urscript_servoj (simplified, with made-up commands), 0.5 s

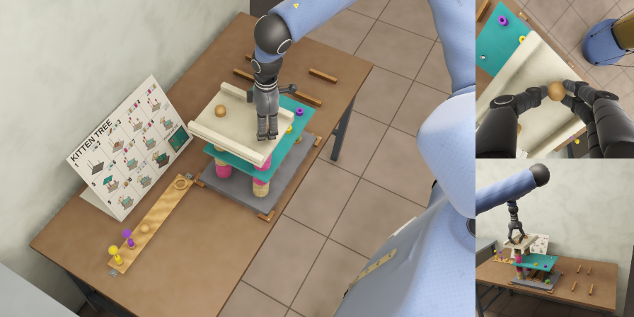R joints 120 42 -124 124 -67 10 28, 634 -228 380, 0 0 -100, -76 65 0, 21, tips 0 -22 176, 15 23 178, -15 21 178. Torso joints 794. Base. Camera 112 474 1501, 37 -42 -83, -76 -65 -1
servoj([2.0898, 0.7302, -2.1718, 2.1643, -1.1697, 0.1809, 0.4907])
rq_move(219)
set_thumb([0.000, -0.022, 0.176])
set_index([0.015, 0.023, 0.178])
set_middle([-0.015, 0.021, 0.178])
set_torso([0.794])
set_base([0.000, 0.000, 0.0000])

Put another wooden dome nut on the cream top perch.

servoj([2.0691, 0.7388, -2.1526, 2.1612, -1.1836, 0.1723, 0.8341])
rq_move(245)
set_thumb([0.000, -0.013, 0.173])
set_index([0.015, 0.013, 0.175])
set_middle([-0.015, 0.015, 0.176])
